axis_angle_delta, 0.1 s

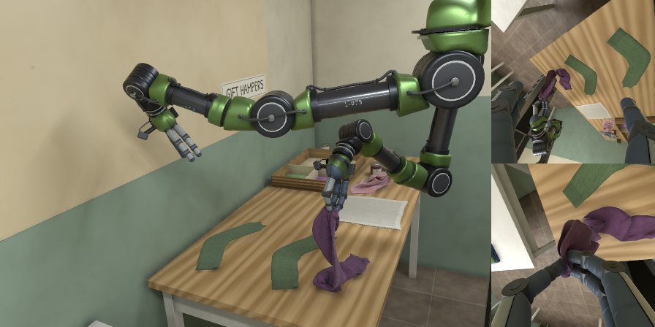R 350 180 1036, 7 34 -94, -19 -92 -35, 0, tips 0 -15 142, 12 0 144, -12 -1 146. L 717 334 1217, -42 -22 -88, 76 -61 -21, 126, tips 0 75 145, 12 -74 146, -12 -74 146. Base. Camera 38 1169 1500, 49 -82 -29, -87 -48 -8

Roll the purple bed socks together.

right position: 0.4 2.1 3.9; rotation: 0.93 -0.21 0.29 3.5; thumb: 0.0 1.8 -0.8; index: 0.0 -1.4 -0.8; middle: 0.0 -1.7 -1.0
left position: 0.0 0.0 0.0; thumb: 0.0 0.0 0.0; index: 0.0 0.0 0.0; middle: 0.0 0.0 0.0
base: 0.0 0.0 0.0
